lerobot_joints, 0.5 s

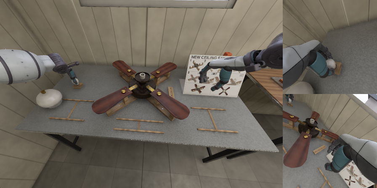R joints 147 71 -119 124 81 -48 25, 646 -261 275, 1 0 -100, 85 52 1, 43, tips 21 26 153, 34 90 154, 9 90 155. L joints 125 71 -120 87 53 -53 80, 755 656 76, 0 0 -100, -71 -71 0, 36, tips 21 -30 153, 33 -86 155, 8 -87 154. Torso joints 429. Base. Camera 217 13 620, 66 11 -75, 16 -99 0
{"right_j1.pos": 146.5, "right_j2.pos": 70.8, "right_j3.pos": -119.4, "right_j4.pos": 123.5, "right_j5.pos": 81.0, "right_j6.pos": -48.1, "right_j7.pos": 24.9, "right_grip.pos": 36, "right_thumb_x.pos": 21.2, "right_thumb_y.pos": 26.0, "right_thumb_z.pos": 153.1, "right_index_x.pos": 33.6, "right_index_y.pos": 89.6, "right_index_z.pos": 154.4, "right_middle_x.pos": 9.1, "right_middle_y.pos": 89.8, "right_middle_z.pos": 154.8, "left_j1.pos": 124.7, "left_j2.pos": 71.4, "left_j3.pos": -120.2, "left_j4.pos": 87.1, "left_j5.pos": 53.5, "left_j6.pos": -53.1, "left_j7.pos": 80.4, "left_grip.pos": 30, "left_thumb_x.pos": 21.2, "left_thumb_y.pos": -29.6, "left_thumb_z.pos": 153.0, "left_index_x.pos": 33.4, "left_index_y.pos": -85.7, "left_index_z.pos": 154.6, "left_middle_x.pos": 8.4, "left_middle_y.pos": -86.5, "left_middle_z.pos": 154.4, "t1.pos": 429.1, "forward.pos": 0.0, "left.pos": 0.0, "turn_left.pos": 0.0}

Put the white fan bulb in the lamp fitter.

{"right_j1.pos": 146.5, "right_j2.pos": 70.8, "right_j3.pos": -119.4, "right_j4.pos": 123.5, "right_j5.pos": 81.0, "right_j6.pos": -48.1, "right_j7.pos": 24.9, "right_grip.pos": 36, "right_thumb_x.pos": 21.2, "right_thumb_y.pos": 25.4, "right_thumb_z.pos": 153.4, "right_index_x.pos": 33.6, "right_index_y.pos": 89.9, "right_index_z.pos": 154.4, "right_middle_x.pos": 9.3, "right_middle_y.pos": 90.1, "right_middle_z.pos": 154.9, "left_j1.pos": 127.0, "left_j2.pos": 72.7, "left_j3.pos": -118.0, "left_j4.pos": 89.0, "left_j5.pos": 54.7, "left_j6.pos": -57.2, "left_j7.pos": 78.2, "left_grip.pos": 18, "left_thumb_x.pos": 24.3, "left_thumb_y.pos": -57.8, "left_thumb_z.pos": 145.0, "left_index_x.pos": 31.6, "left_index_y.pos": -70.6, "left_index_z.pos": 150.5, "left_middle_x.pos": 8.3, "left_middle_y.pos": -70.5, "left_middle_z.pos": 149.4, "t1.pos": 429.1, "forward.pos": -0.1, "left.pos": -0.1, "turn_left.pos": 0.0}
